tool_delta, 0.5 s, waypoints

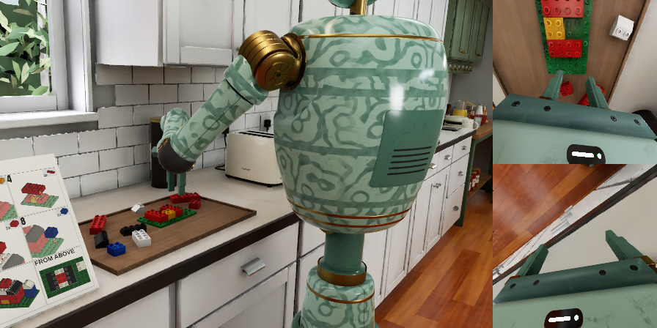R 366 389 1617, 0 100 0, -86 0 -50, 110. L -206 387 1315, 1 100 0, -70 1 71, 44. Base. Camera 1374, 1 22 98, 100 -4 0

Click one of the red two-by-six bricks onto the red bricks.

R500500500 L418565516499500532502 B500500500
